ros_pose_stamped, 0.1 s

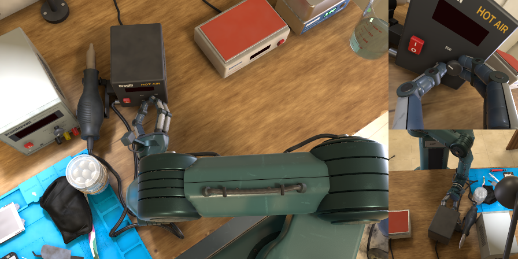R 485 7 55, 87 -49 -6, -38 -74 55, 13, tips 0 -15 122, 10 13 123, -10 13 123. Camera 176 105 808, 26 -18 -95, -55 -83 1
pose: {position: {x: 0.4849, y: 0.0074, z: 0.0547}, orientation: {x: 0.726, y: 0.027, z: 0.587, w: 0.357}}
gripper: {position: 0.0132}
thumb: {thumb_x: 0.0000, thumb_y: -0.0147, thumb_z: 0.1219}
index: {index_x: 0.0097, index_y: 0.0129, index_z: 0.1227}
middle: {middle_x: -0.0097, middle_y: 0.0129, middle_z: 0.1227}

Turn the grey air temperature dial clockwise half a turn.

pose: {position: {x: 0.4848, y: 0.0066, z: 0.0561}, orientation: {x: 0.711, y: -0.134, z: 0.656, w: 0.215}}
gripper: {position: 0.0000}
thumb: {thumb_x: 0.0000, thumb_y: -0.0019, thumb_z: 0.1170}
index: {index_x: 0.0097, index_y: 0.0025, index_z: 0.1189}
middle: {middle_x: -0.0097, middle_y: 0.0033, middle_z: 0.1189}
